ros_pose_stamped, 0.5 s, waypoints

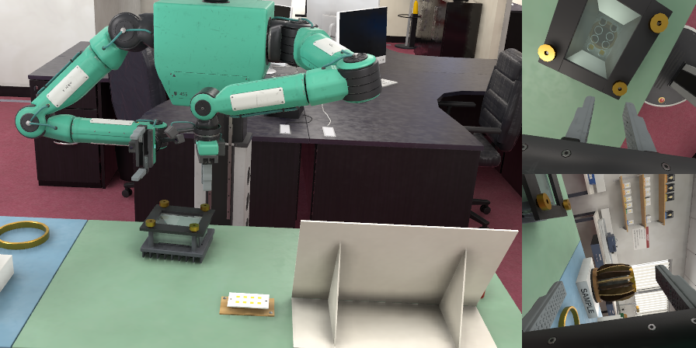R 319 -168 180, 100 0 0, 0 0 100, 110. L 438 56 172, -1 0 -100, -96 -29 1, 36. Base. Camera 2004 375 805, -93 -11 -35, -13 99 4
right_pose: {position: {x: 0.3192, y: -0.1679, z: 0.1796}, orientation: {x: 0.500, y: 0.501, z: 0.499, w: 0.500}}
right_gripper: {position: 0.1100}
left_pose: {position: {x: 0.4383, y: 0.0559, z: 0.1717}, orientation: {x: 0.804, y: -0.595, z: -0.005, w: 0.002}}
left_gripper: {position: 0.0355}
base: {forward: 0.0000, left: 0.0000, turn_left: 0.000}

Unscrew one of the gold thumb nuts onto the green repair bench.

right_pose: {position: {x: 0.3190, y: -0.1677, z: 0.1797}, orientation: {x: 0.499, y: 0.501, z: 0.499, w: 0.500}}
left_pose: {position: {x: 0.4208, y: 0.0506, z: 0.1129}, orientation: {x: 0.781, y: -0.624, z: 0.000, w: 0.003}}
base: {forward: -0.0001, left: 0.0000, turn_left: 0.000}
